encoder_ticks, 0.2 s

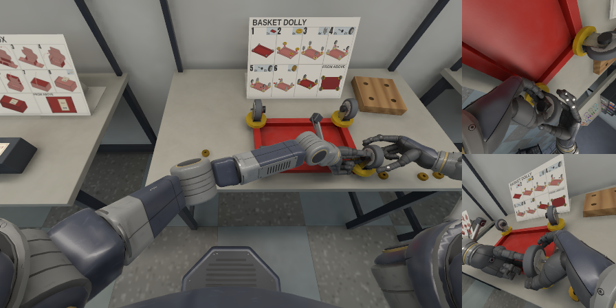R joints 78 47 -38 53 93 -99 -21, 425 -448 89, -2 86 -51, 100 2 0, 84, tips 15 -3 124, 23 96 126, 7 96 126, -10 40 66, -21 39 60. L joints -35 56 -54 45 56 -34 144, 423 -410 85, -1 -100 -1, -26 0 97, 30, tips 15 -24 124, 24 -70 125, 7 -69 125, -10 -40 66, -21 -39 59. Torso joints 551. Base. Head 0 57. Camera 103 -3 598, 54 0 -84, 0 -100 0
2939,2578,1615,2648,3104,921,1806,84,15,-3,124,23,96,126,7,96,126,-10,40,66,-21,39,60,1651,2687,1431,2560,2688,1660,3688,30,15,-24,124,24,-70,125,7,-69,125,-10,-40,66,-21,-39,59,551,0,0,2048,2049,2698

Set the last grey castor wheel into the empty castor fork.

2936,2592,1620,2636,3108,915,1807,84,15,-3,124,23,96,126,7,96,126,-10,40,66,-21,39,60,1662,2681,1430,2577,2683,1655,3691,31,15,-24,125,24,-72,125,7,-69,125,-10,-40,66,-21,-39,59,551,0,0,2048,2049,2698
